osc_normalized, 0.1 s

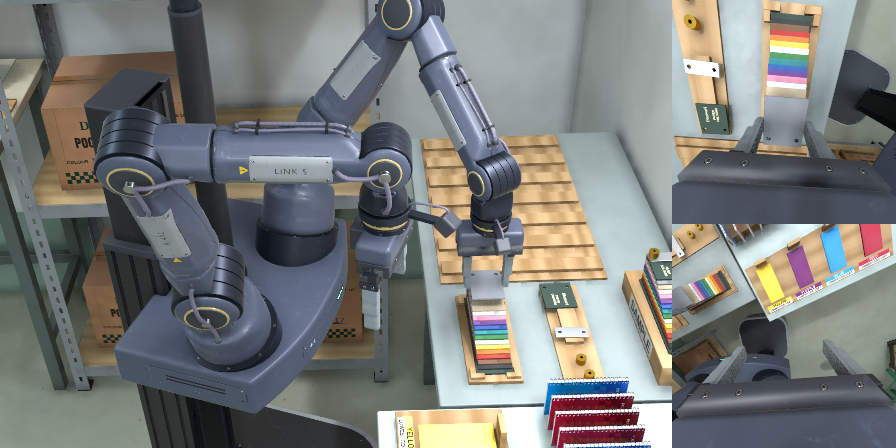R 358 -226 313, 0 0 -100, 0 -100 0, 110. L 439 112 78, 0 0 -100, -94 -34 0, 57. Base. Camera 651 -1148 1170, -29 74 -61, 94 34 -4

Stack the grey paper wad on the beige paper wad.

[0.000, 0.000, 0.000, 0.000, 0.000, 0.000, -1.00, 0.003, 0.006, -0.024, 0.000, 0.000, 0.000, 0.15, 0.000, 0.000, 0.000]
